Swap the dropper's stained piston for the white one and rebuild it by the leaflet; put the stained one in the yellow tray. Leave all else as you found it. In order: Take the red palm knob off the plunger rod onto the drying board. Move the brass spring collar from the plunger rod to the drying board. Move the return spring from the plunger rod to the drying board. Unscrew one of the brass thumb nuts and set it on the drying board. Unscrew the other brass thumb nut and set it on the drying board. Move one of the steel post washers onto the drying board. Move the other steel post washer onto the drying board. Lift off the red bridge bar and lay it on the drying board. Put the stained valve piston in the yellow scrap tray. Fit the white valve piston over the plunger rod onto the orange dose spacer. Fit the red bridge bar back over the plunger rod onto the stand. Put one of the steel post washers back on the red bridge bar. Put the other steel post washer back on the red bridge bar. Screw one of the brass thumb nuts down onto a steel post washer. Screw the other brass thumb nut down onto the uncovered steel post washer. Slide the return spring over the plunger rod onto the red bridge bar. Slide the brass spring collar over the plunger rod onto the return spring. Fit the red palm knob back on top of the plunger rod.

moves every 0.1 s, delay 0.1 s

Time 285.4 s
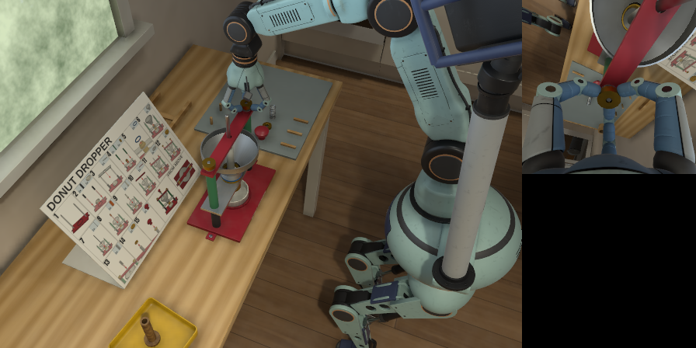C550 R492717491500600500410500543026t500479631i518511632m482510632e565622457

R500499499500556500500
R500499499500555500500
R500499499500555500500
R500499499499555500500
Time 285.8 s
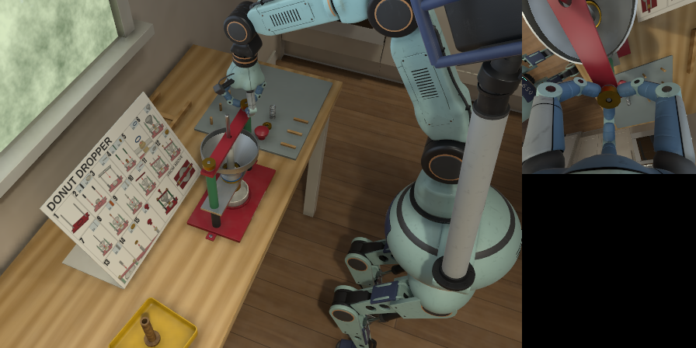C550 R492717491500600500482500598026t500479632i518511632m482510632e565622457

R500499500499555500500
R500500500500555499500
R500500499500555499500i488495493m509494494
R500499500500555500500
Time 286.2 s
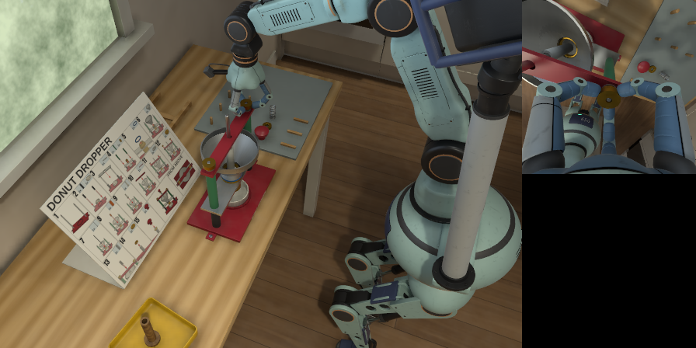C550 R492718491500600500552500586026t500479632i518511632m482510632e565622458

R500499500500555500500t500505498i491496495m507495496
R500500499500555500500t500502499i497498499m503499499
R500500500500551500500t500499500i501500500m500501500
R500499500500532500500t500497500i503501500m498502500
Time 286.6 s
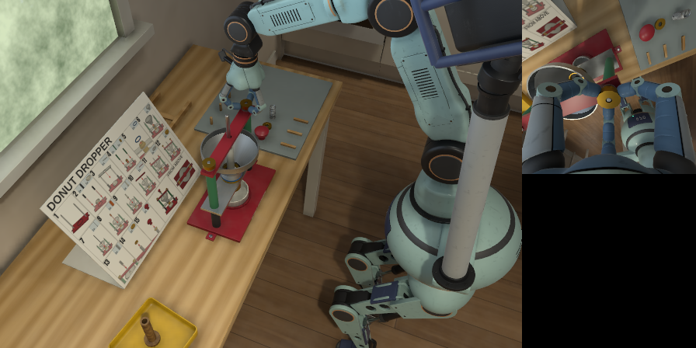C550 R492718491500600500600500509027t500479632i518511632m482510632e565622457

R500500500t500496500i503502500m497502500
hold
hold
R500500500500477500500i502501500m498501500
